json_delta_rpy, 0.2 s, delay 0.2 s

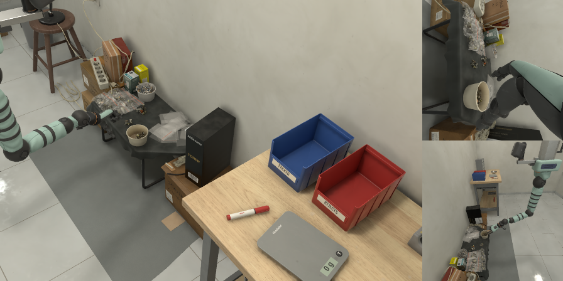R 491 153 134, 53 -31 -79, 64 76 13, 96, tips 15 -12 123, 26 105 124, 5 106 125, -11 40 66, -27 38 59. Base. Camera -71 -1402 1649, 43 57 -70, 83 -55 6

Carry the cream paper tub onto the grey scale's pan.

{"arm": {"position": {"x": 6.4, "y": 2.5, "z": -8.8}, "rotation": {"roll": -4.1, "pitch": -2.7, "yaw": 5.8}}}
